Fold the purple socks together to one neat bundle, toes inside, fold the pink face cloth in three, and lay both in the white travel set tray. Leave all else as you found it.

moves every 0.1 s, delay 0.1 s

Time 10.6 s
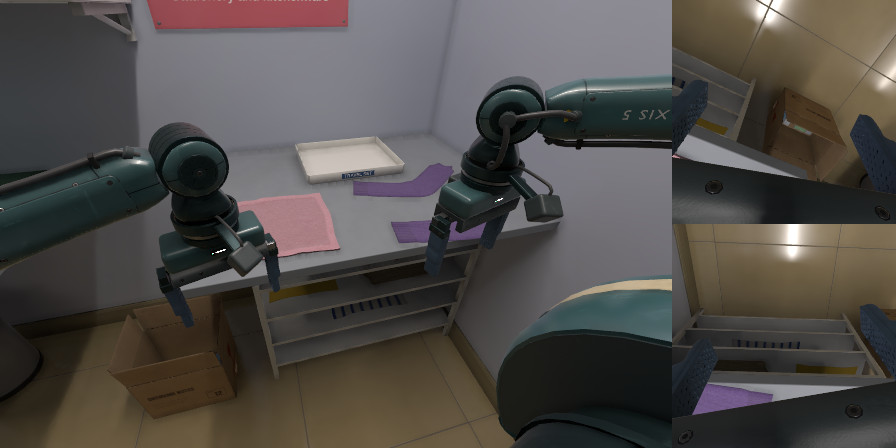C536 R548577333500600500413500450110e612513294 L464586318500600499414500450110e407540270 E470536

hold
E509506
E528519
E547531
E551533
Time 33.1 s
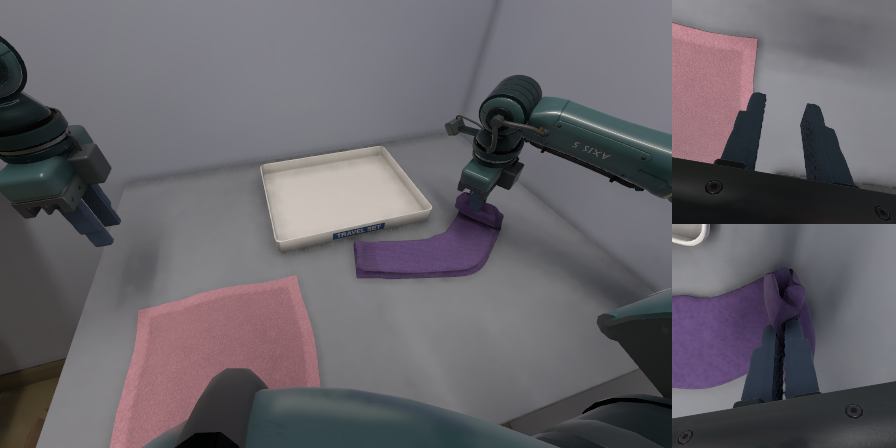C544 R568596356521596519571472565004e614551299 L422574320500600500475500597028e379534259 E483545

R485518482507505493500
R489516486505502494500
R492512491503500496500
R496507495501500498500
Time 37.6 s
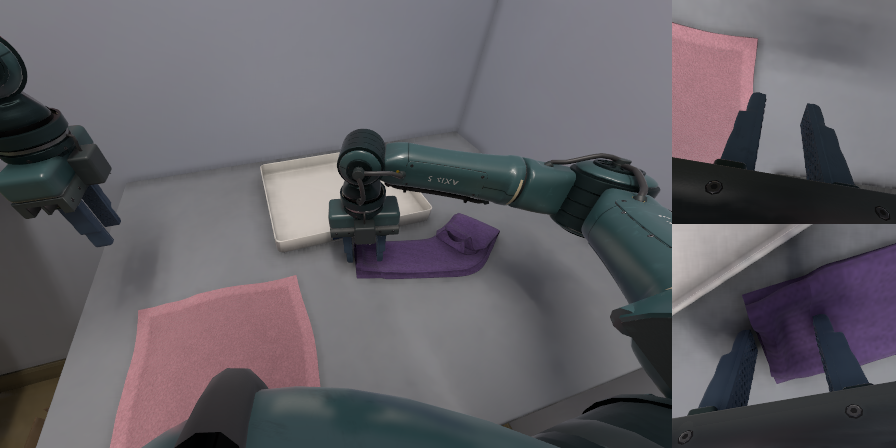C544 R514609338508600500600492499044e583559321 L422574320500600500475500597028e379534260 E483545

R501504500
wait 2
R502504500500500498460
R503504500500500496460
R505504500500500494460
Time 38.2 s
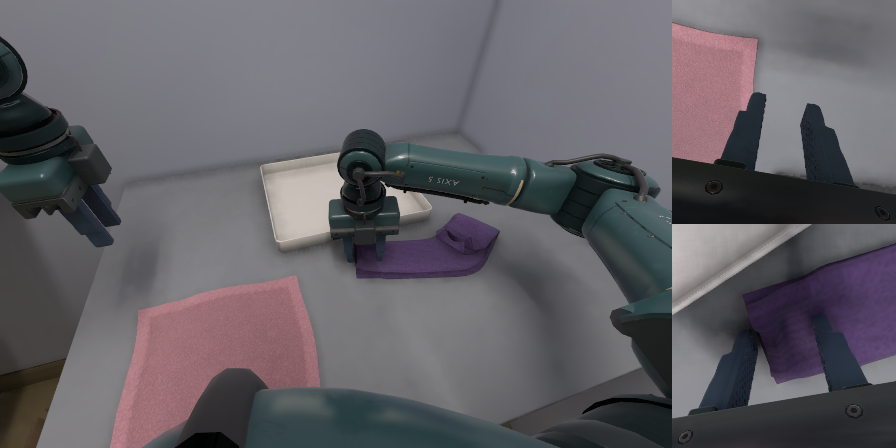C544 R514609338509600500600491499035e582559321 L422575320501600500475500597028e379534260 E483545

R507504500500500494490
R507504500499500494490
R506504500499500494490
R505505500500500496490
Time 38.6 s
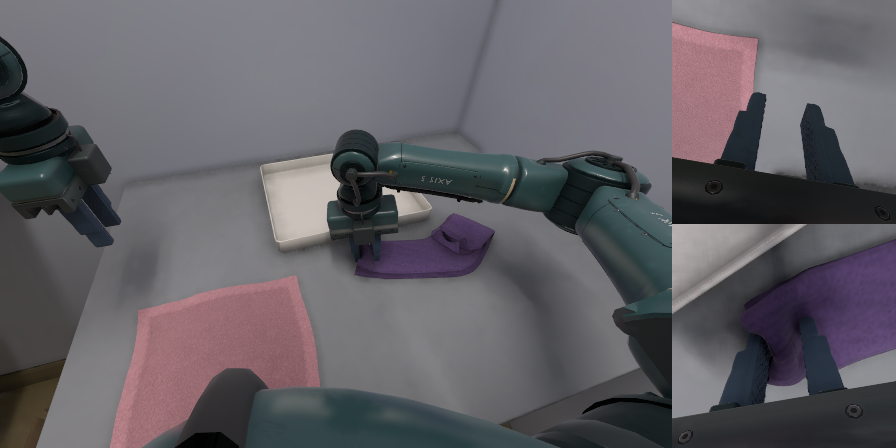C544 R516609338516599500599484499017e580559322 L422574320501600500475500597028e379534260 E483545

R507504500500501497492
R505505500500500499492
R503504500500500499493
R501504499
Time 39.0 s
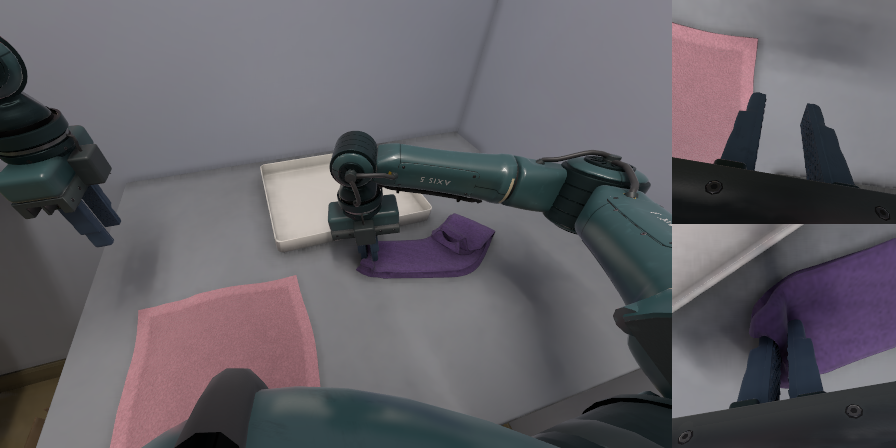C544 R517609339517598500598483499007e580558322 L422574320500600500475500597028e379534260 E483545

hold
hold
hold
R503496500499499502500
R506487502499498505500
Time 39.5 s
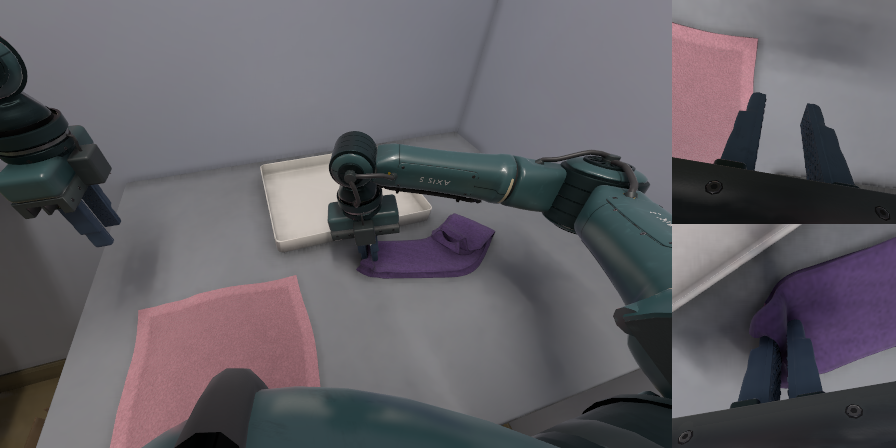C544 R517609338518598500598482499007e581558322 L422574320500600500475500597028e379534260 E483545

R508475504500497508500
R511467505500496511500
R517467506499493511500
R523472507498491510500
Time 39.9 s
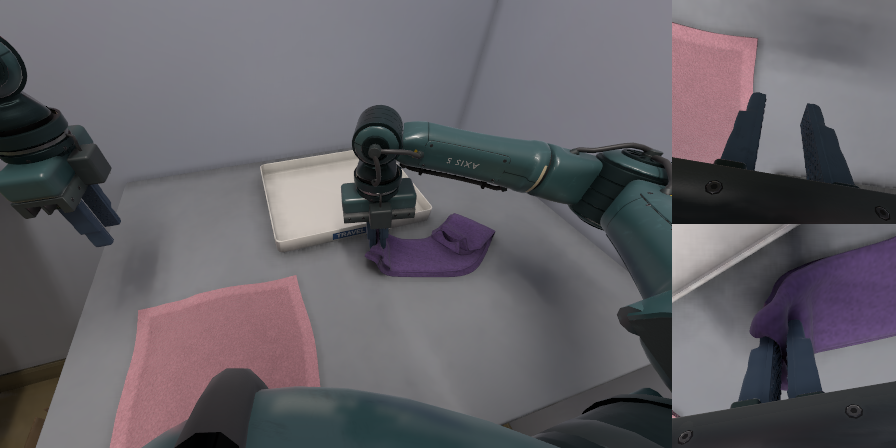C544 R522597340504600500600496504007e592553318 L422574320501600500475500597028e379534259 E483545

R529477509498488510500
R534481510498485509500
R537488510498485508500
R536494510498485508500
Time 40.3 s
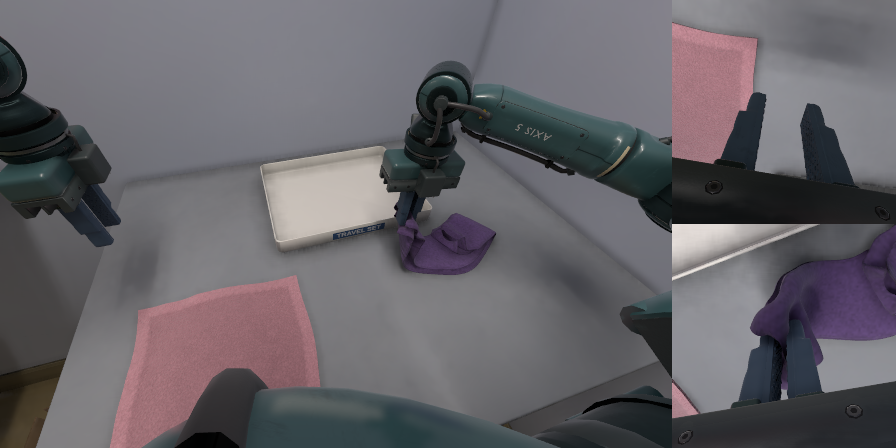C544 R537587344489599496596512526007e606549308 L422574320501600500475500597028e379534259 E483545

R533501509497484508500
R530506508496484508500
R527510507495484508500
R526512507495485507500
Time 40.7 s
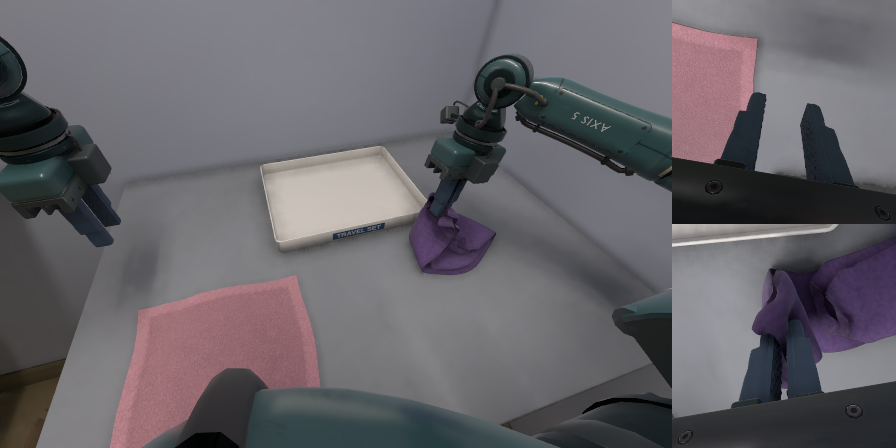C544 R549588348479597489586524545006e613548301 L422574320501600500475500597028e379534259 E483545

R525514506496487507500
R523515506496489507500
R522517505496493506500
R520519505497498504500
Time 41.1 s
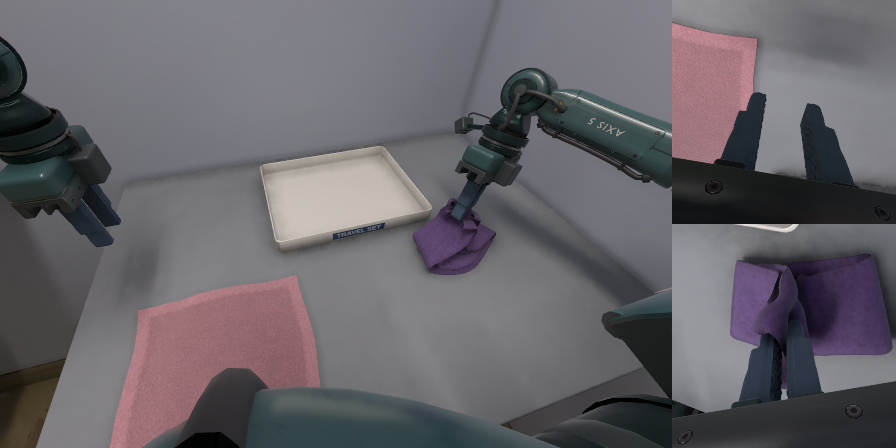C544 R560594351471593478573536557006e614549299 L422574320500600500475500597028e379534259 E483545

R516517504497500503500
R511512503498500503500
R506506502
R502502500500500500500
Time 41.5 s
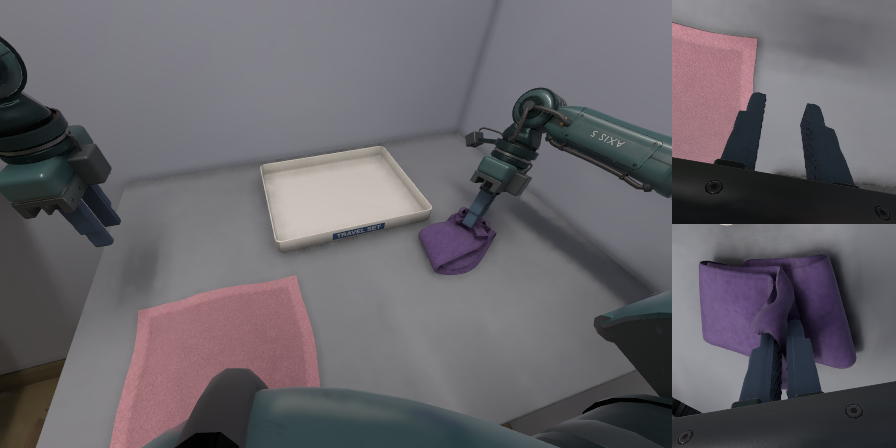C544 R566601352467591474571542556006e615551298 L422574320500600500475500597028e379534259 E483545

hold
hold
hold
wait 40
R502500502501500499522
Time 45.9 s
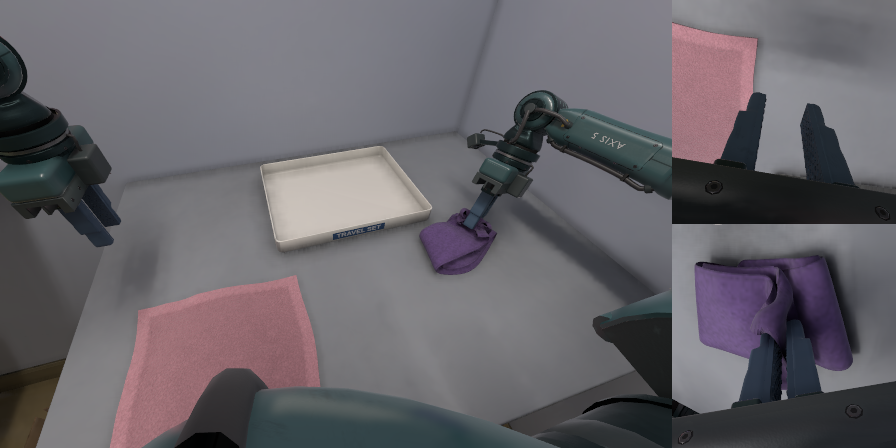C544 R566601352467591474571542556006e615551298 L422574320500600500475500597028e379534259 E483545

R503499503501500498500
R503499503501500498500
R504499503501500498500
R506500504502500498500
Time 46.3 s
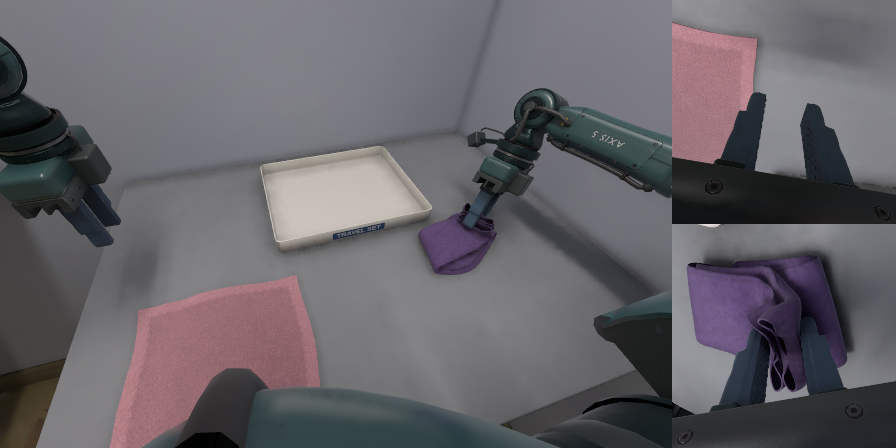C544 R568601353469592475572539557028e615550298 L422574320500600500475500597028e379534259 E483545

R508499506502500498500
R512497510502500497500
R515492513503499497500
R514481512503500497500
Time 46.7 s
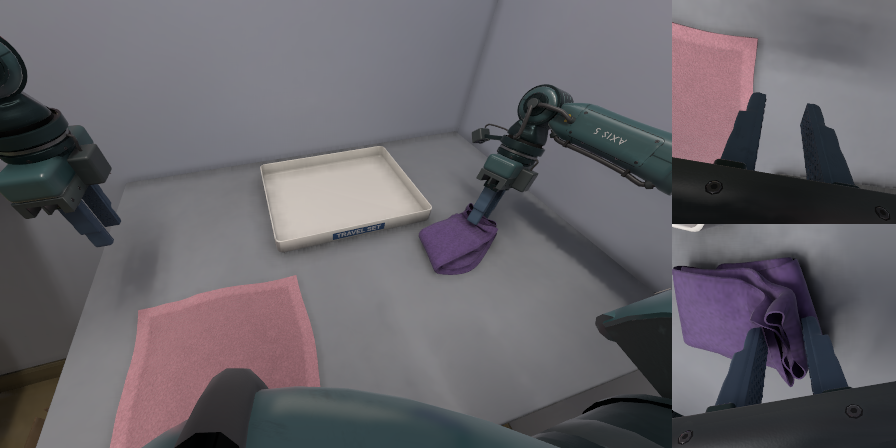C544 R572600357473594478574535558028e614550299 L422574320500600500475500597028e379534259 E483545

R506470508502499497500
R483471498503492497500 L502504498
R459478488503485497500 L504507496499500500500
R447486482503482497500 L505508495
